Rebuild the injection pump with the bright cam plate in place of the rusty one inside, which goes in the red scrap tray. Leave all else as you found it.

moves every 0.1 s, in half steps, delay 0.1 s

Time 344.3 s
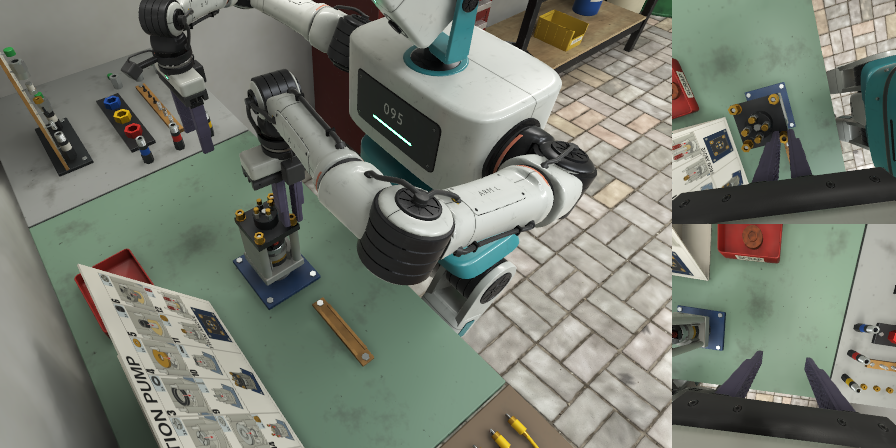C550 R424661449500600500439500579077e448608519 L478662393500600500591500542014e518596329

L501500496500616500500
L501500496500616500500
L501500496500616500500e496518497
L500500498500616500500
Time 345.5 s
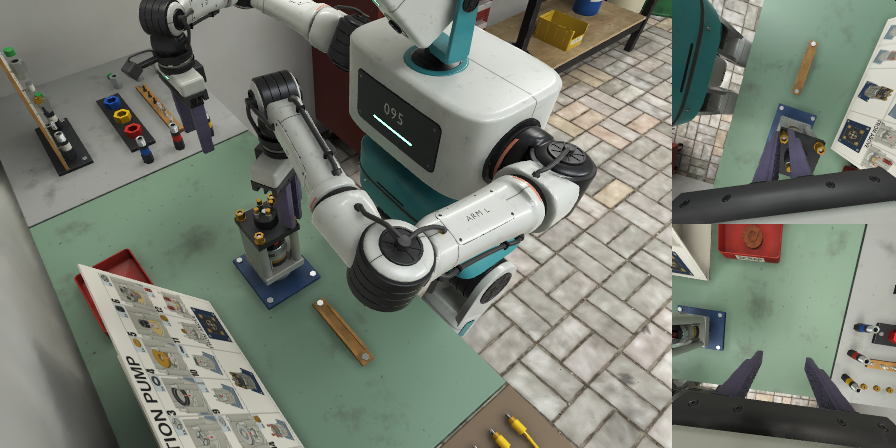C550 R424660449500600500439500579077e448608519 L479662392500600500455500411014e515608328

hold
L498500500500500500510
L498500500500500500509
hold
hold
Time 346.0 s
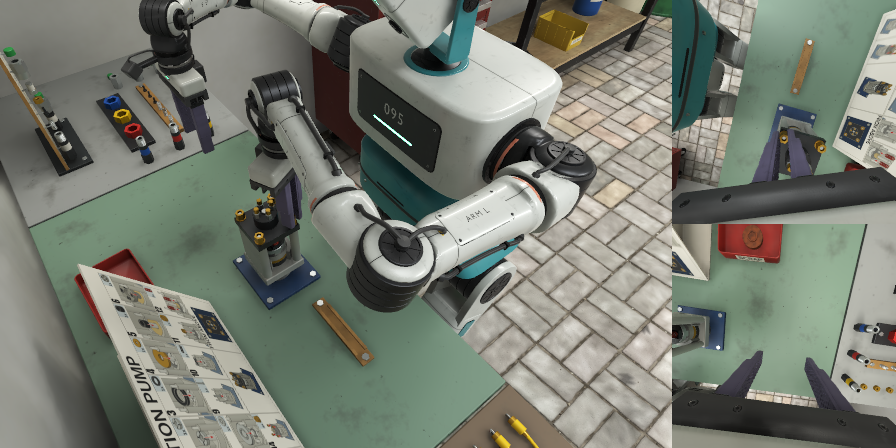C550 R424660449500600500439500579077e448608519 L479662392500600500453500412015e515608328

hold
hold
L502500500500474500500e504488497
L500500500500426500500
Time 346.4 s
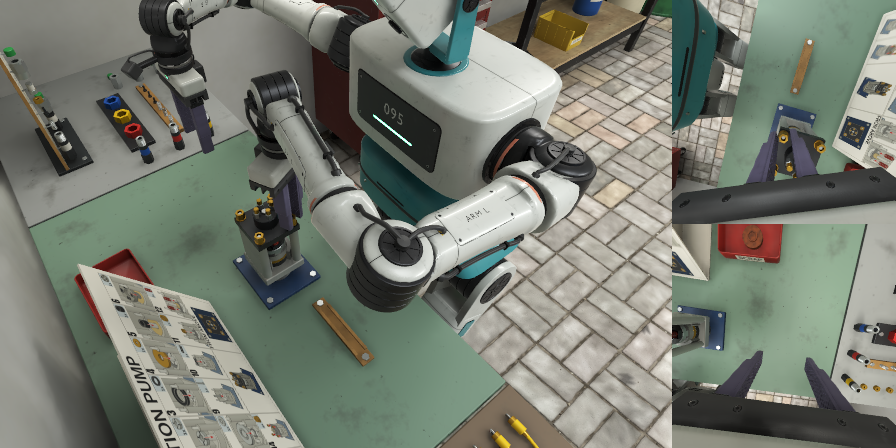C550 R424660449500600500439500579077e448608519 L478662392500600500455500411023e515608328

L500500500500394500500
L500500500500386500500
L500500500500384500500e506480497
L500500500500384500500
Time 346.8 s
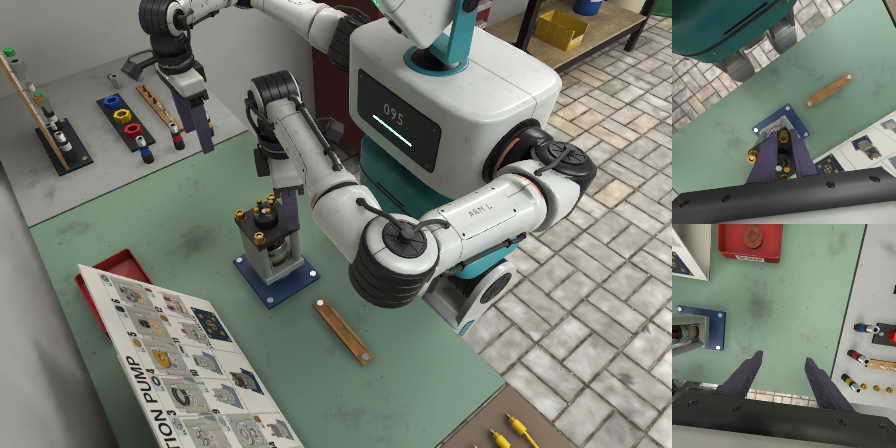C550 R424660449500600500439500579077e448608519 L478662392500600500530500405023e516605328

L500498500500384500500
L500500500500384500500e506480499
L500500500500384500500
L500500500500384500500
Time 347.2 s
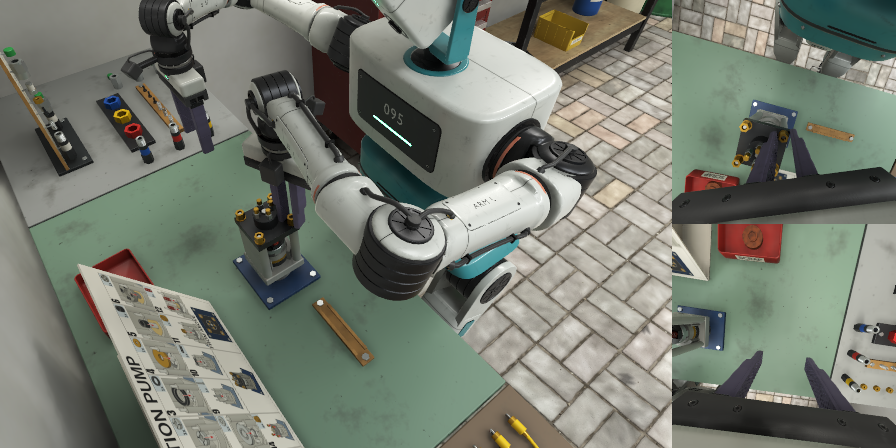C550 R424660449500600500439500579077e448608519 L478662392500600500592500462023e517601328

L500500500500384500500e506478503
L500500500500384500500
L500500500500384500500
L500500500500384500500e508474503
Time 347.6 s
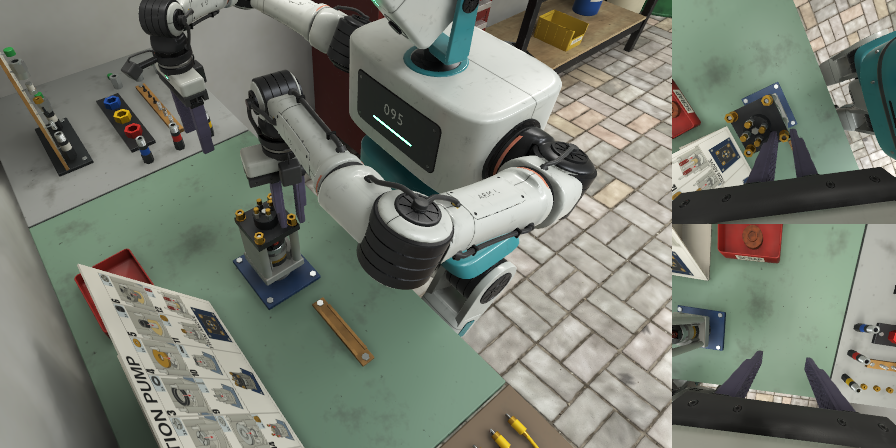C550 R424661449500600500439500579077e448608519 L478662392500600500589500546023e518596328

L500500500500384500500
L500498502500384500500e509470505
L500500500502384500500
L500500500502384500500e509472507
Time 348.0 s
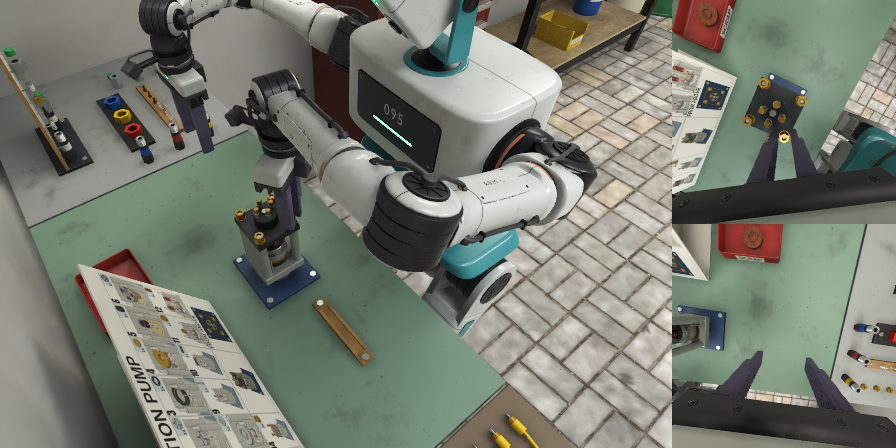C550 R424660449500600500439500579077e448608519 L478662392500600500522500598023e520590330

L500500500500384500500
L500500500500384500500e508468513
L500500500500384500500
L500500500502384500500e512468514
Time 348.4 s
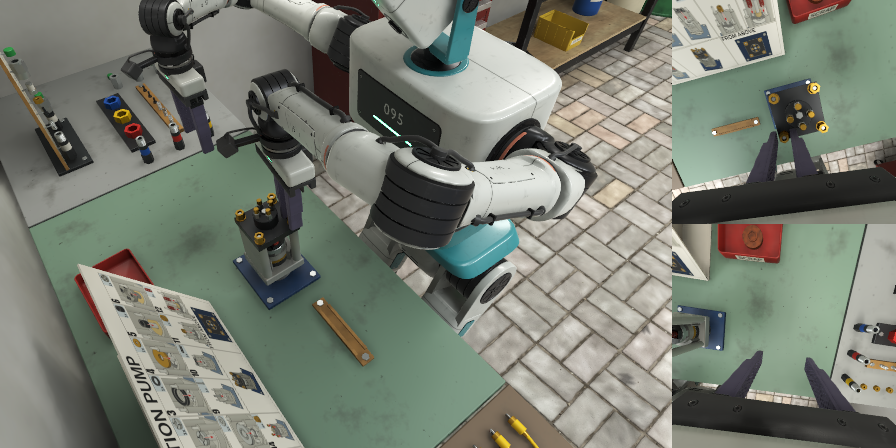C550 R424660449500600500439500579077e448608519 L478663392500600499439500579023e521584332

L500500500502384500500
L500498500500384500500
L500498500500410500500e510470517
L500500500500456500500
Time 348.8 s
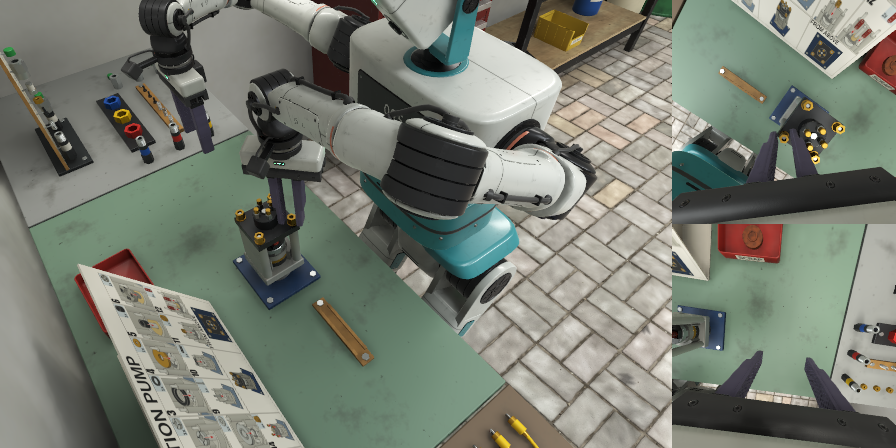C550 R424660449500600500439500579077e448608519 L478662392500600500400500507023e524577335

hold
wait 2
L500500500500500500477
hold
hold
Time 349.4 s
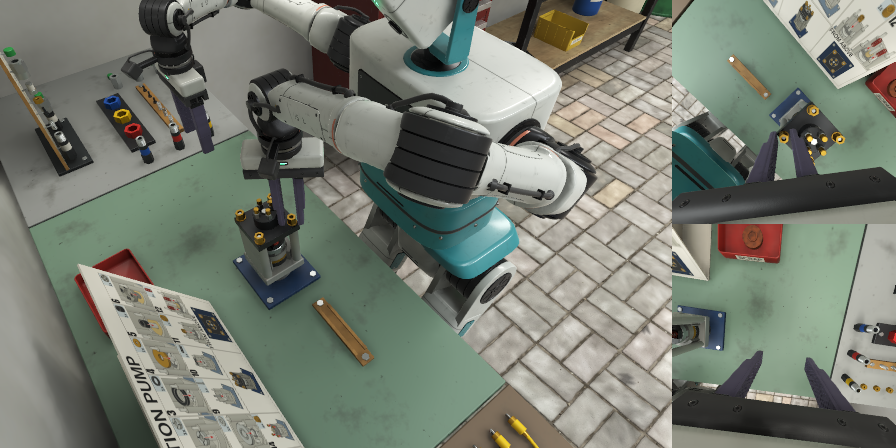C550 R424660449500600500439500579077e448608519 L478662392500600500400500496023e525575337

hold
L500500500
hold
L500500500500526500500
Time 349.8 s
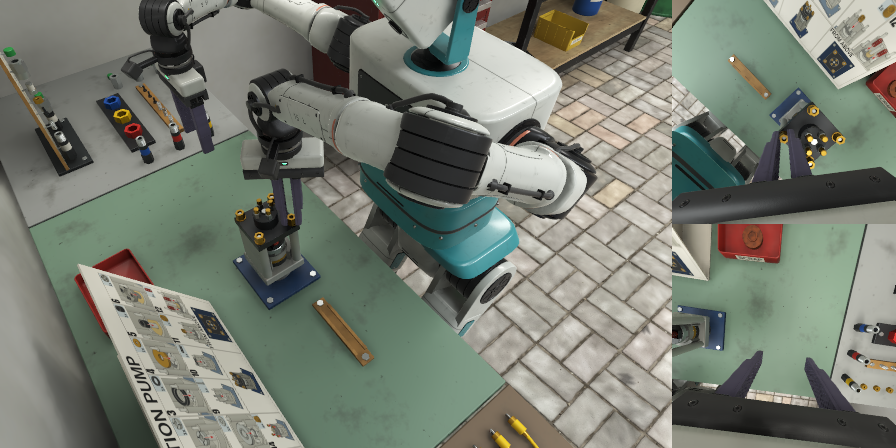C550 R424660449500600500439500579077e448608519 L478662392500600500400500496014e525575337

L500500500500572500500
L500500500500604500500e490532481
L500500500500616500500
L502500500500616500500e490532483
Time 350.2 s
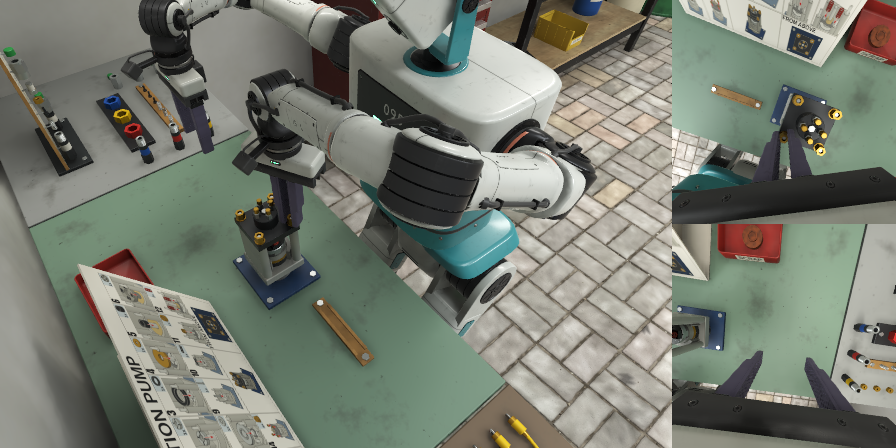C550 R424661449500600500439500579077e448608519 L478662392500600500414500550014e523579334

L502500500500616500500
L502500500500616498500e492530487
L502500500500616498500
L502500498500616500500
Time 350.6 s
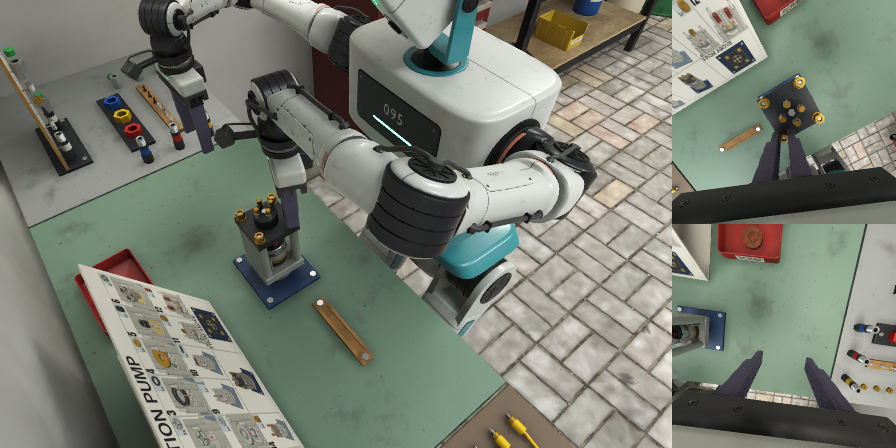C550 R424661449500600500439500579077e448608519 L478662392500600500483500599014e521587331

L502500498500616500500e493526493
L502500498500616500500
L502500498498616500500
L502500498498616500500e492522497
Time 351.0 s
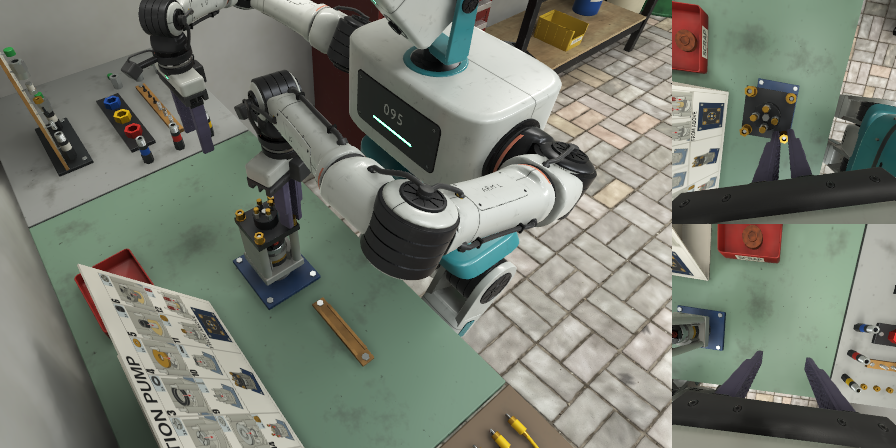C550 R424661449500600500439500579077e448608519 L478663393500600500565500576014e519593329

L502500498498616500500
L501500496498616500500
L501500496500616500500e496518497
L501500496498616500500
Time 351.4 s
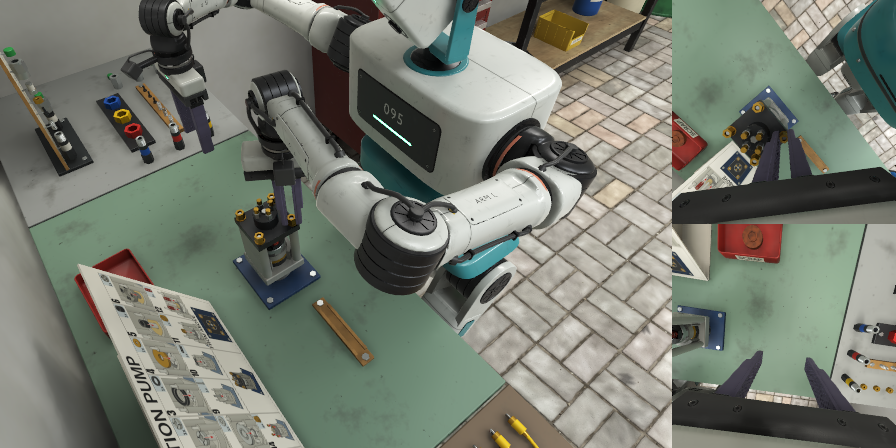C550 R424661449500600500439500579077e448608519 L478663393500600500600500500014e517599328

L501500496498616500500
L501500496500616500500e496518499
L500500498500616500500
L498500498500616500500
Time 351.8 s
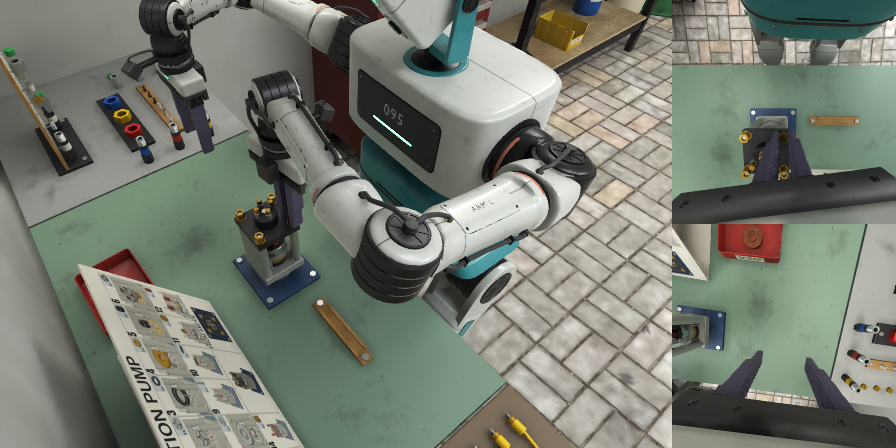C550 R424661449500600500439500579077e448608519 L479663393500600500564500423014e517603328

L498500498500616500500e496512501
L498500498500616500500
L498500498500616500500
L498500498500590500500
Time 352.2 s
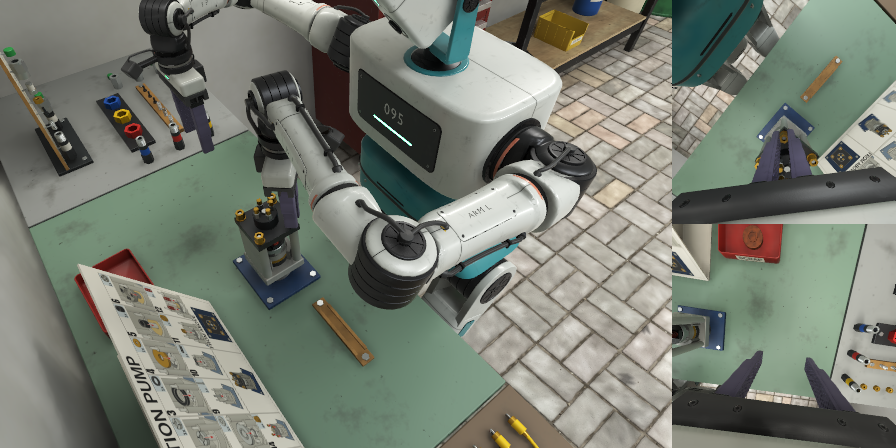C550 R424660449500600500439500579077e448608519 L479663392500600500482500402014e516606328

L498500500500544500500
hold
hold
L498500500500500500510
